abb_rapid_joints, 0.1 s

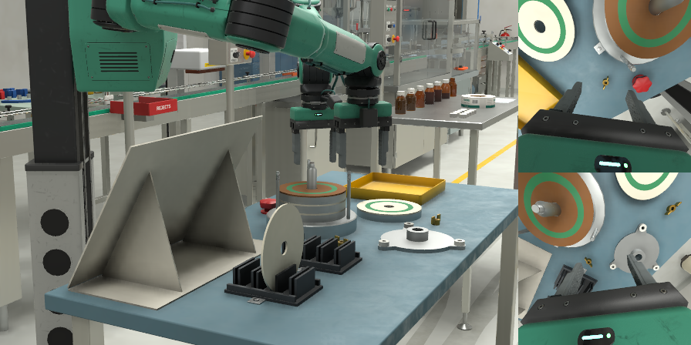R joints 83 49 -100 105 -99 76 135, 566 -246 165, 2 0 -100, 98 22 2, 77. L joints 87 14 -110 102 81 -70 15, 484 -22 129, 0 0 -100, -97 -24 0, 77. Torso joints 787. Base. Camera 342 -1879 477, 1 98 -20, 100 -1 0
T_ROB_R: MoveAbsJ [83.3,48.8,-99.5,104.7,-99.0,76.4,134.8], vmax, fine, tool0;
T_ROB_R: g_MoveTo 76.8;
T_ROB_L: MoveAbsJ [86.5,13.7,-110.1,102.2,81.4,-70.4,14.6], vmax, fine, tool0;
T_ROB_L: g_MoveTo 77.4;
Set_torso [787.0];
Set_base [0.0,0.0,0.0];

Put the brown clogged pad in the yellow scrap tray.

T_ROB_R: MoveAbsJ [81.6,53.3,-99.7,114.3,-102.0,76.9,147.7], vmax, fine, tool0;
T_ROB_L: MoveAbsJ [87.5,9.3,-108.6,101.1,83.2,-71.9,8.7], vmax, fine, tool0;
Set_torso [788.3];
Set_base [0.1,-0.1,0.0];
